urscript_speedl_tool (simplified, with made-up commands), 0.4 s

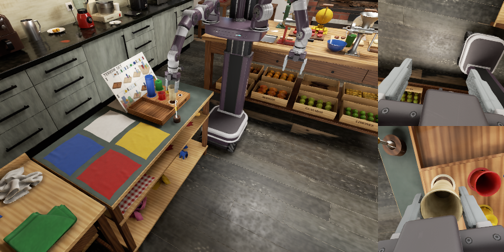R -129 781 1279, -10 98 -19, -87 0 49, 58. L 650 652 1282, 0 100 0, -87 0 49, 94. Base. Camera 931, -1 66 75, 100 2 0

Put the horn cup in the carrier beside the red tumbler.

right: speedl(in_tool([-0.003, 0.001, 0.018, 0.00, 0.00, 0.00]), a=5)
right: rq_move(112)
left: speedl(in_tool([0.000, 0.000, 0.000, 0.00, 0.00, 0.00]), a=5)
left: rq_move(0)
set_base([0.000, 0.000, 0.000])
